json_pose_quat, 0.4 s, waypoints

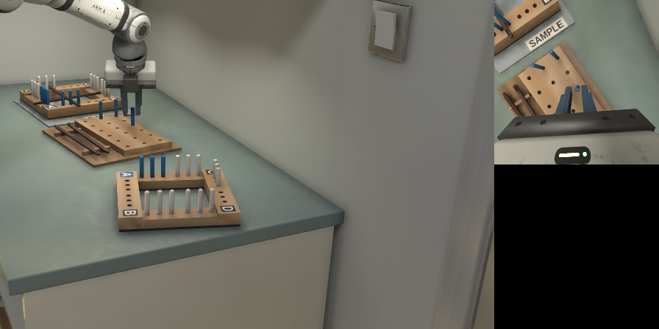R 704 394 864, 15 31 -94, 91 -42 0, 18. Base. Camera 107 -962 1303, 53 77 -36, 83 -55 5
{"arm": {"position": [0.704, 0.394, 0.864], "rotation": [0.093, -0.829, -0.531, -0.147], "gripper": 0.018}, "base": [0.000, 0.000, 0.000]}

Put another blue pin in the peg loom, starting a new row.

{"arm": {"position": [0.703, 0.394, 0.865], "gripper": 0.000}}
